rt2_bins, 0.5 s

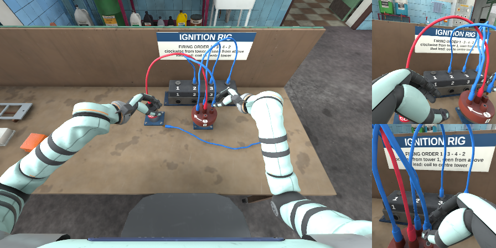R 501 -115 145, 13 70 -70, 98 -18 0, 7, tips 12 28 104, 17 49 106, 3 48 104. L 428 94 195, 10 -76 -64, -99 -13 0, 22, tips 13 -22 105, 18 -57 106, 3 -57 106. Base. Head 0 52. Camera 115 1 587, 54 0 -84, 0 -100 0

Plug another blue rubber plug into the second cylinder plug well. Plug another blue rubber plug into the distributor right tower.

0 128 128 117 128 127 129 255 128 128 128 128 128 128 128 128 128 128 128 128 128 128 128 183 128 128 128 128 128 128 128 128 128 128 128 128 128 128
